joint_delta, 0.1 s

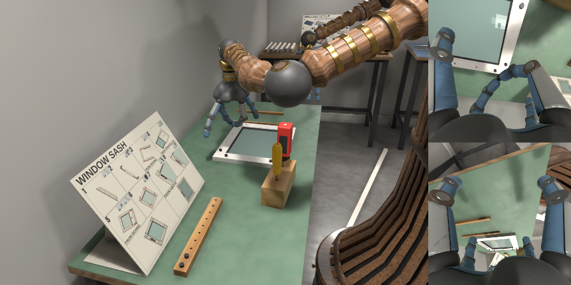R joints 103 81 -121 118 85 -55 -101, 418 -484 79, 12 32 -94, -42 87 25, 195, tips 0 -109 179, 110 0 179, 0 110 179, -110 0 179. L joints 30 66 -89 97 66 -93 25, 662 49 144, 0 0 -100, -76 65 0, 7, tips 0 13 162, 122 0 175, 0 -13 162, -121 0 174. Torso joints 468. Base. Camera 442 1147 653, 23 -86 -46, -97 -23 -6

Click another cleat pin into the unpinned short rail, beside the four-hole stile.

Ri500500500m500500500r500500500 L439494510465494506515493t500497498i501500499m500504497r500500500
